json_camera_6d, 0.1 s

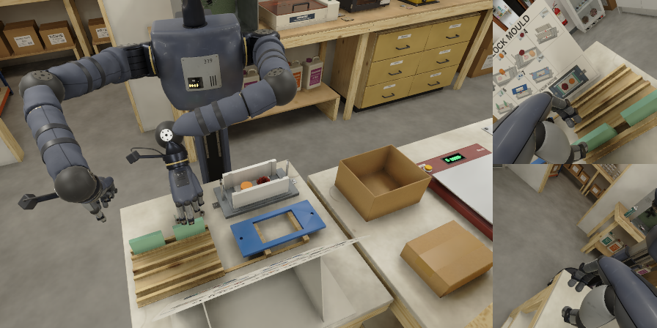R -381 124 811, 5 74 67, -37 -61 70, 30, tips 14 24 125, 24 69 125, 6 70 125, -10 41 66, -22 39 60. L -168 137 847, 4 74 67, -36 -62 70, 30, tips 15 -24 124, 23 -70 125, 7 -70 125, -10 -40 66, -22 -39 60. Base. Camera 774, -4 -74 -67
{"right": {"position": [-0.381, 0.124, 0.811], "rotation": [-0.929, 0.280, -0.242, -0.367, -0.613, 0.700], "gripper": 0.030, "thumb": [0.014, 0.024, 0.125], "index": [0.024, 0.069, 0.125], "middle": [0.006, 0.070, 0.125], "ring": [-0.010, 0.041, 0.066], "little": [-0.022, 0.039, 0.060]}, "left": {"position": [-0.168, 0.137, 0.847], "rotation": [-0.932, 0.268, -0.245, -0.361, -0.617, 0.699], "gripper": 0.030, "thumb": [0.015, -0.024, 0.124], "index": [0.023, -0.070, 0.125], "middle": [0.007, -0.070, 0.125], "ring": [-0.010, -0.040, 0.066], "little": [-0.022, -0.039, 0.060]}, "base": [0.000, 0.000, 0.000]}

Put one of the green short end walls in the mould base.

{"right": {"position": [-0.381, 0.126, 0.812], "rotation": [-0.929, 0.275, -0.249, -0.368, -0.611, 0.701], "gripper": 0.031, "thumb": [0.014, 0.024, 0.125], "index": [0.024, 0.070, 0.125], "middle": [0.006, 0.070, 0.125], "ring": [-0.010, 0.041, 0.065], "little": [-0.021, 0.039, 0.060]}, "left": {"position": [-0.169, 0.139, 0.849], "rotation": [-0.932, 0.263, -0.248, -0.360, -0.615, 0.701], "gripper": 0.030, "thumb": [0.015, -0.024, 0.124], "index": [0.023, -0.070, 0.125], "middle": [0.007, -0.070, 0.125], "ring": [-0.010, -0.040, 0.066], "little": [-0.021, -0.039, 0.060]}, "base": [0.000, 0.000, 0.000]}
